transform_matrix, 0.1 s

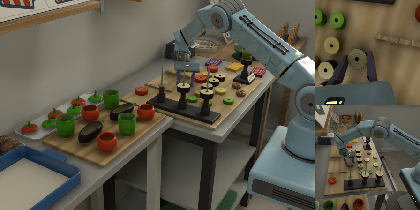R 603 -165 40, -23 57 -79, 93 36 -1, 45. Camera -20 1098 636, 45 -78 -45, -86 -51 2
matrix: -0.276 0.934 -0.226 0.603 0.738 0.357 0.572 -0.165 0.616 -0.009 -0.788 0.040; gripper: 0.045

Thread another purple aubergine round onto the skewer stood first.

matrix: -0.242 0.951 -0.190 0.603 0.753 0.308 0.581 -0.156 0.612 -0.002 -0.791 0.081; gripper: 0.039
